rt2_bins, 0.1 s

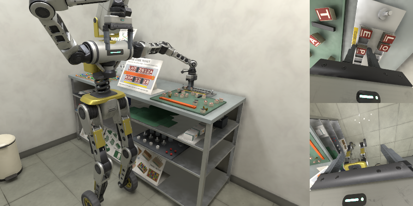R 365 -172 1267, 0 0 -100, 0 -100 0, 110. L 211 713 885, 0 0 -100, -4 100 0, 34. Base. Camera 1060 -731 1326, -62 71 -34, 75 66 2

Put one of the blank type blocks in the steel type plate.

0 128 128 128 128 128 128 0 128 128 132 128 128 128 163 128 128 128
